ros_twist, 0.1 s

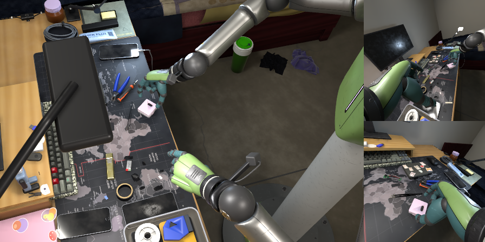R 659 -26 52, 14 37 -92, 95 -30 2, 38, tips 15 10 124, 15 83 125, 6 43 74, -10 40 66, -21 39 59. L 455 276 248, 20 -41 -89, -92 25 -31, 62, tips 15 6 124, 15 -99 125, 7 -44 74, -10 -40 66, -22 -39 60. Camera 396 734 1144, 10 -54 -83, -96 -28 7

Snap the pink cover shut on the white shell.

right_twist: {linear: {x: 0.012, y: 0.019, z: -0.009}, angular: {x: 0.00, y: 0.00, z: 0.00}}
right_gripper: {position: 0.038}
right_thumb: {thumb_x: 0.000, thumb_y: 0.000, thumb_z: 0.000}
right_index: {index_x: 0.000, index_y: 0.000, index_z: 0.000}
right_middle: {middle_x: 0.000, middle_y: 0.000, middle_z: 0.000}
right_ring: {ring_x: 0.000, ring_y: 0.000, ring_z: 0.000}
right_little: {little_x: 0.000, little_y: 0.000, little_z: 0.000}
left_twist: {linear: {x: 0.000, y: 0.000, z: 0.000}, angular: {x: 0.00, y: 0.00, z: 0.00}}
left_gripper: {position: 0.062}
left_thumb: {thumb_x: 0.000, thumb_y: 0.000, thumb_z: 0.000}
left_index: {index_x: 0.000, index_y: 0.000, index_z: 0.000}
left_middle: {middle_x: 0.000, middle_y: 0.000, middle_z: 0.000}
left_ring: {ring_x: 0.000, ring_y: 0.000, ring_z: 0.000}
left_little: {little_x: 0.000, little_y: 0.000, little_z: 0.000}
